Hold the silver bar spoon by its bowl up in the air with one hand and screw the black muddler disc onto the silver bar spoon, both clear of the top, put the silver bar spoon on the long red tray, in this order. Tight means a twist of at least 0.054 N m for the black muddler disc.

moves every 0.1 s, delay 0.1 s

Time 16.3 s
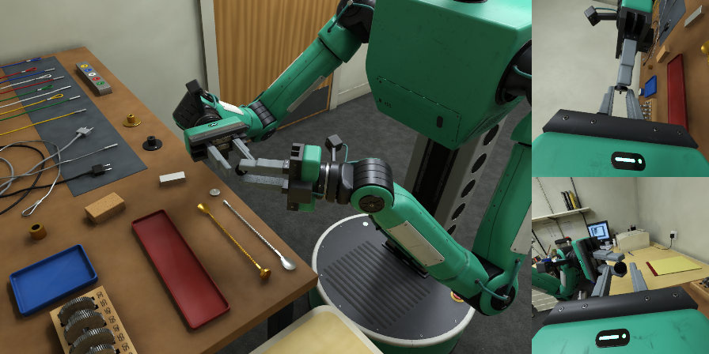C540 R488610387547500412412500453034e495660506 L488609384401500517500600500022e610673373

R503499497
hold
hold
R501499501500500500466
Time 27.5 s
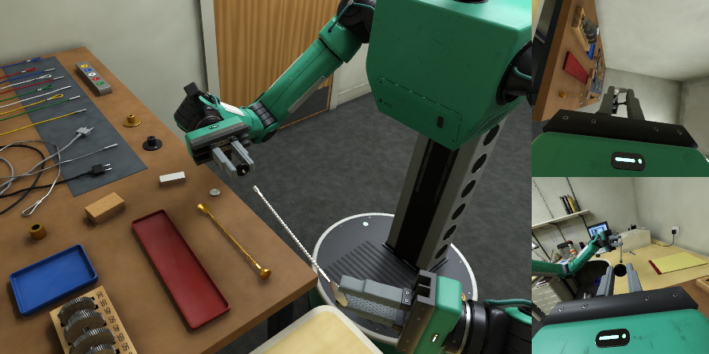C540 R489610385547500412412507453022e495660504 L522610325406499535501400499022e649652341

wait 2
R500499501496500507500
R500499501491500516500
R501499501483500529500
R501499502477500541500
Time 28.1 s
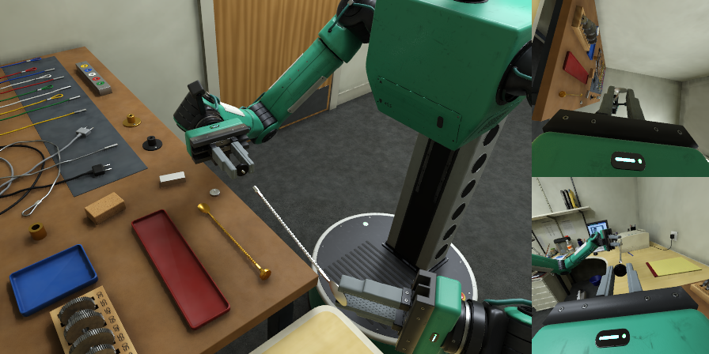C540 R488610385547500412412495453022e496660504 L522610325406499535501400499022e649652341

R501499502473500548500
R500498501473500549500
R500499501473500548500e506503492
R500499501474499547500
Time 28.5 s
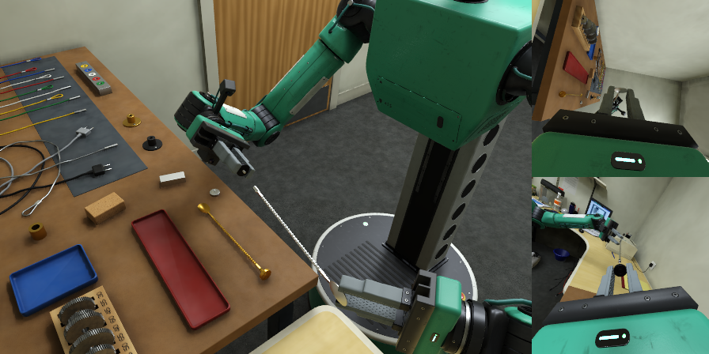C540 R489610385547500412433435464022e497661502 L522610325406499535501400499022e649652341

R500499501479499538500
R500498502485500526500
R501499502492500513500
hold
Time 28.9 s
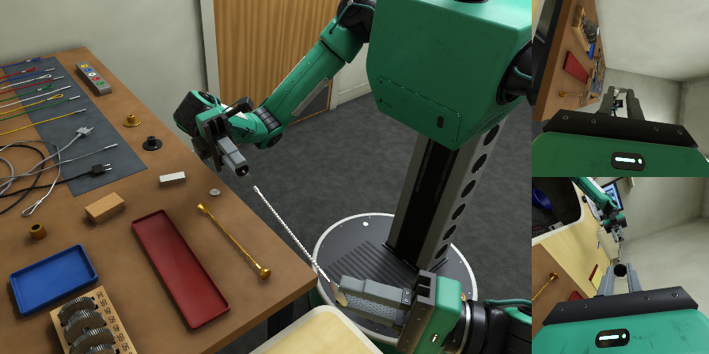C540 R488610385547500412490401494022e499662501 L522610325406499535500400499022e649652341

hold
R500499501500500500500
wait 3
R501499501
R502500499
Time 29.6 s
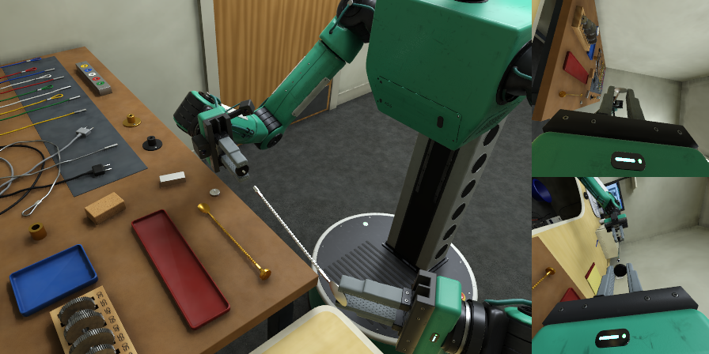C540 R489610385547500412494400496022e499662500 L522610325406499535501400499022e649652341

R503500498
R503500497
R502500496
R502500496
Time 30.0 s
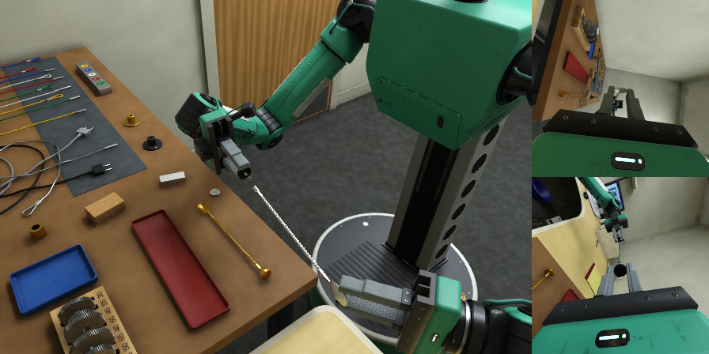C540 R490611383547500412494400496022e499662500 L522610325406499535501400499022e649652341

R503500497
R503500497
R503500496
R503500496
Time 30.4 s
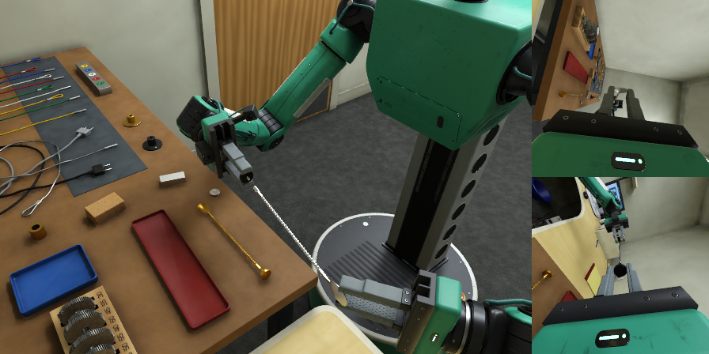C540 R491611381547500412494400496022e500662498 L522610325406499535501400499022e649652341

R503500497
R502499497
R502499497
R503499497
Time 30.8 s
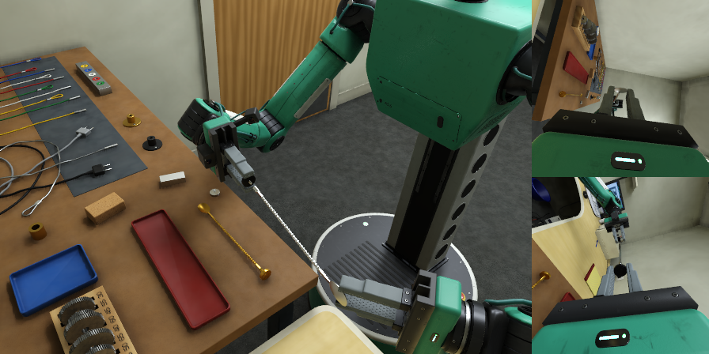C540 R491611379547500412494400496022e500662497 L522610325406499535501400499022e649652341

R503499498
R502499499
R502499499
hold
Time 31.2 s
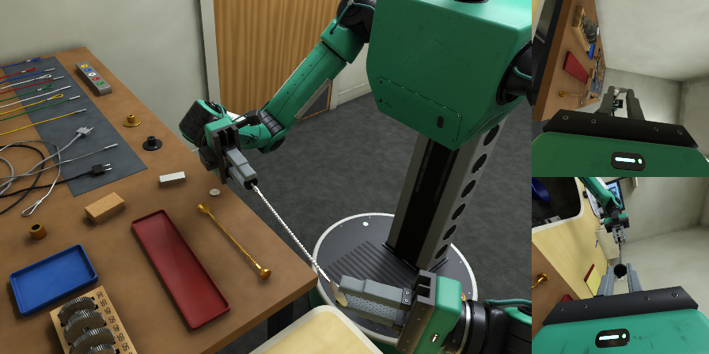C540 R492611377547500412494400496022e500662496 L522610325406499535501400499022e649652341

R501499500
R501499500
R501499500
R501499500e503501495
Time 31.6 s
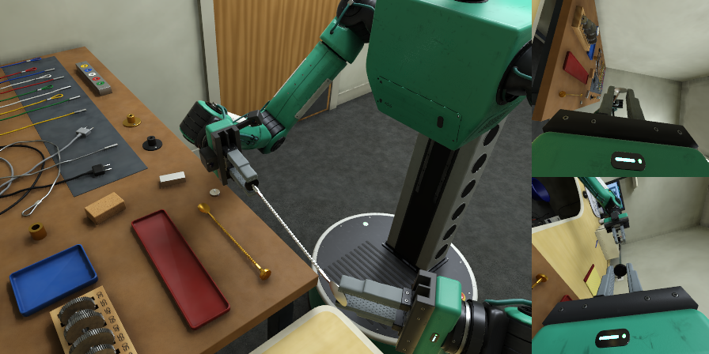C540 R493611377547500412494400496022e501662495 L522610325406499535500400499022e649652341

R501499500
R501499500
R500499502
hold
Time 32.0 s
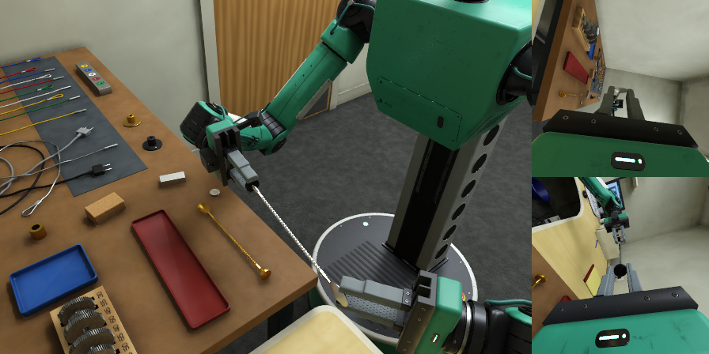C540 R493611376547500412494400496022e501662494 L522610325406499535500400499022e649652341

hold
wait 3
R500499501503500494500
R500499501512500479500
R500499502520500465500
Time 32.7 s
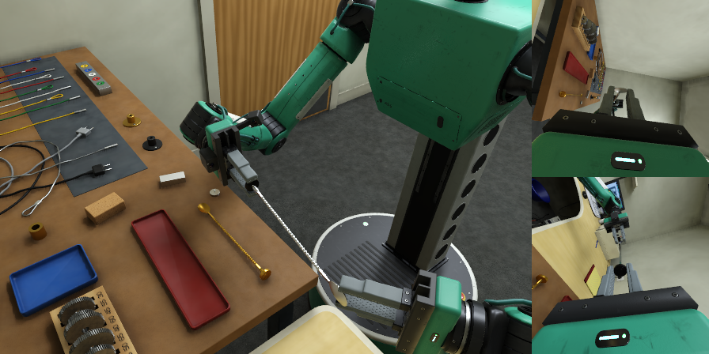C540 R493611376547500412490401495022e501662494 L522610325406499535500400499022e649652341

R500499502523500460500
R501499502523500460500
R501499501523500459500
R501500501523500459500
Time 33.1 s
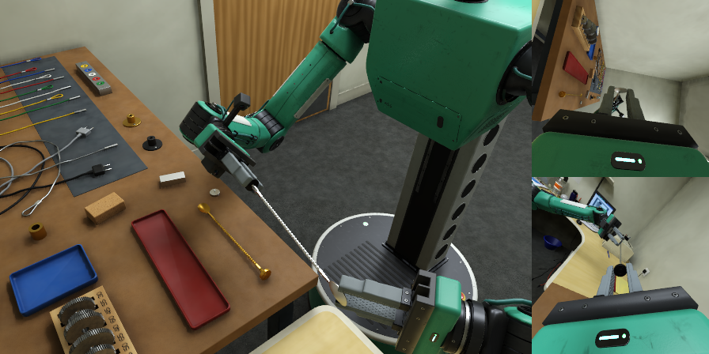C540 R493611376547500412440427468022e500661496 L522610325406499535501400499022e649652341

R501500501523500459500
R501499502523500460500
R501499502523500460500
R501499501523500459500
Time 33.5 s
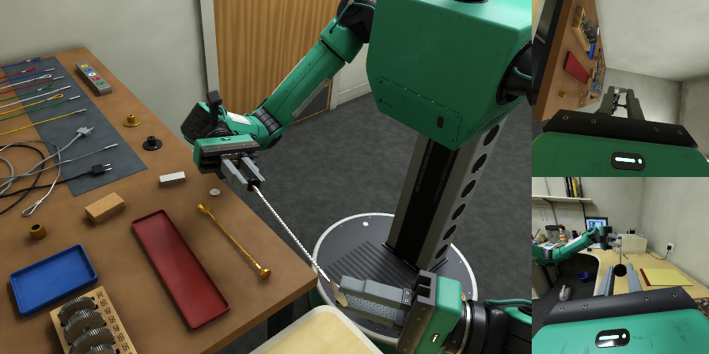C540 R493611376547500412412487454022e498660497 L522610325406499535500400499022e649652341

R500499501523499459500
R500499501523499460500
R501499501523500460500
R501499501523500459500
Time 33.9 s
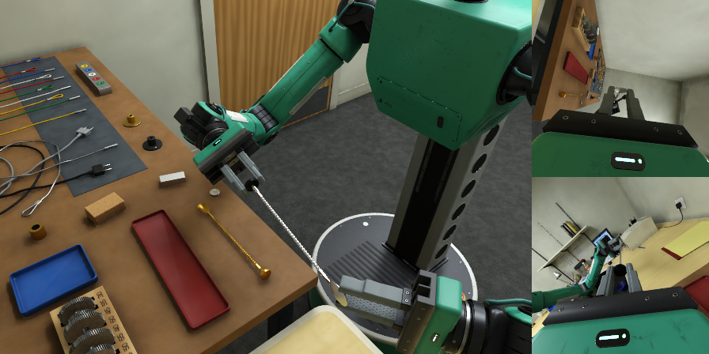C540 R493611376547500412426554460022e495659499 L522610325406499535500400499022e649652341

R501499501523500459500
R501499501523500459500
R501499501523500459500
R501499501523500460500
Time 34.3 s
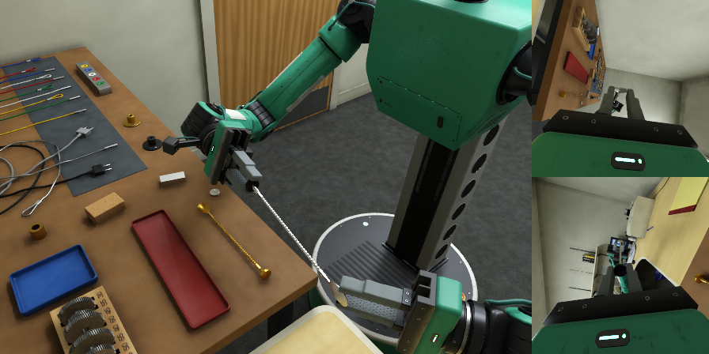C540 R493611376547500412467593482022e493657502 L522610325406499535500400499022e649652341

R500499502523500460500
R500499501523499459500
R501499501523499459500
R501499501524500460500
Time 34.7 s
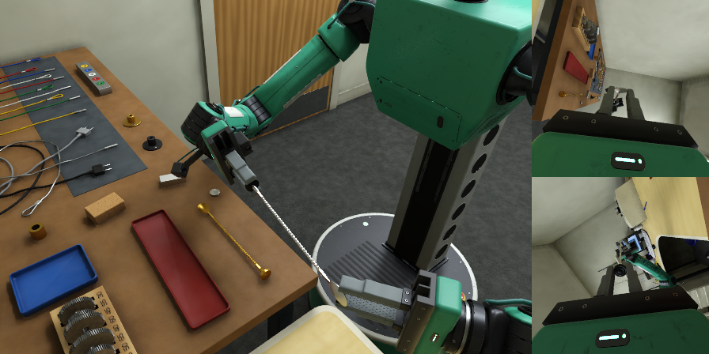C540 R493611376547499412534592518022e490654504 L522610325406499535500400499022e649652341

R501499502524500460500
R500500502523499459500
R500499502523499460500
R501499502522499462500
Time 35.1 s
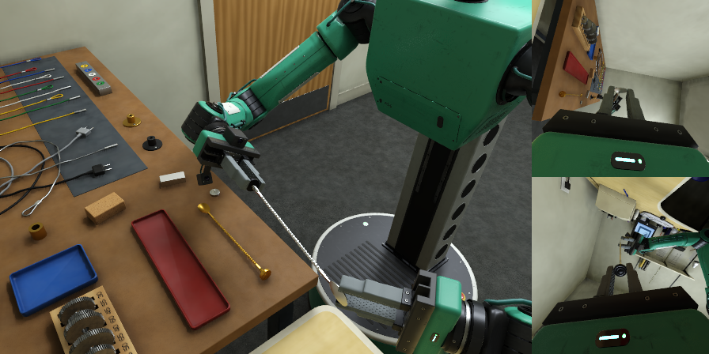C540 R493611376546500411579546541022e486650507 L522610325406499535500400499022e649652341

R501499502514499475500
R501499502506499490500
hold
hold
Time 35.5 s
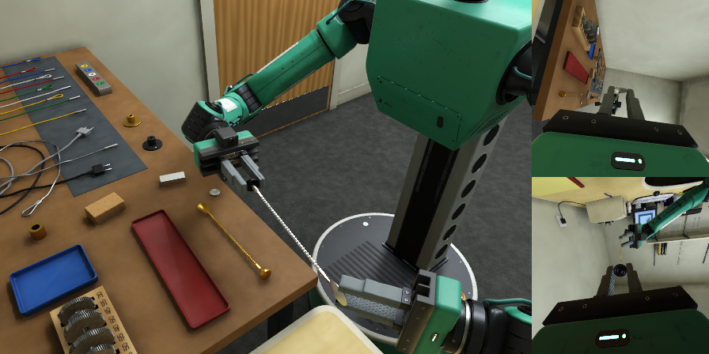C540 R493611376546500411589505546022e483647509 L522610325406499535500400499022e649652341

R500499502
R500499503
hold
R500499503
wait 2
R500499502
R501499501500499500514
hold
